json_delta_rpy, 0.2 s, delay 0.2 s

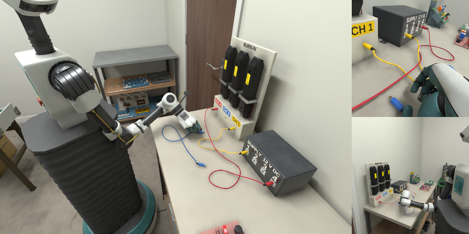R 458 -380 37, 40 -24 -88, -25 -96 14, 12, tips 18 28 106, 18 67 108, 7 44 74, -10 40 66, -22 39 59. Base. Camera -114 -837 660, 54 60 -59, 72 -69 -3

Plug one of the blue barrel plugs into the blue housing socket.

{"arm": {"position": {"x": -0.6, "y": 1.4, "z": -0.5}, "rotation": {"roll": 2.0, "pitch": -1.3, "yaw": -3.4}}}
